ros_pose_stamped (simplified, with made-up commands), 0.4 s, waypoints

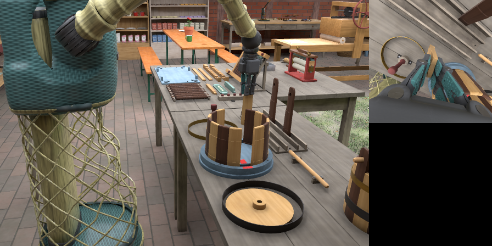R 786 -109 228, 0 0 -100, 34 -94 0, 13. Base. Camera 329 -1619 666, 10 93 -36, 99 -11 1
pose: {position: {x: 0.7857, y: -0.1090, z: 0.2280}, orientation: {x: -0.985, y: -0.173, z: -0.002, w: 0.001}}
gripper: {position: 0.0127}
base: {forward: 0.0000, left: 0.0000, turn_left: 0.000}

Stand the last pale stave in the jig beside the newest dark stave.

pose: {position: {x: 0.7252, y: -0.2030, z: 0.2280}, orientation: {x: -0.999, y: 0.054, z: 0.002, w: 0.001}}
gripper: {position: 0.0000}
base: {forward: 0.0002, left: 0.0000, turn_left: 0.001}
